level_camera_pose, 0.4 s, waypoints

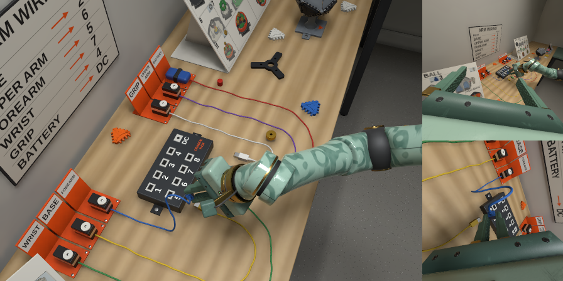R -62 723 380, -66 71 25, -56 -68 48, 14. L -82 422 -36, -32 24 92, 94 18 29, 110. Base. Camera 826, -3 82 58, 100 4 0
R485681345434571525444432548014 L479605241468524592594518529110 B500500500

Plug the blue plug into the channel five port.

R476681351434571527500465594000 L480605241
